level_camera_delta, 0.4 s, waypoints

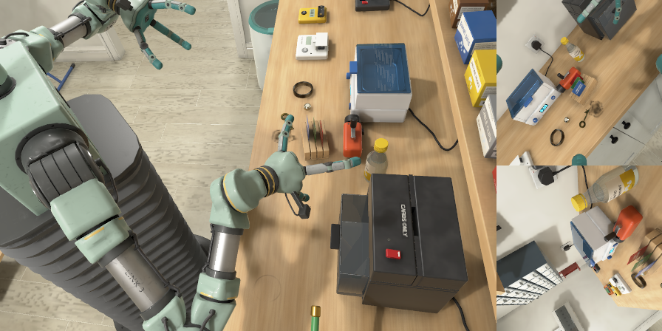R 61 686 505, 73 39 56, -68 54 50, 142, tips 0 -108 128, 95 55 129, -95 55 129. L -246 531 775, 77 46 -44, -54 11 -83, 142, tips 0 82 147, 71 -41 147, -71 -41 147. Camera 918, -12 80 59, 99 14 0

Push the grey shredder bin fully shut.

R467585450437501512500t500499499i501501499m499501499 L500500500500500500500
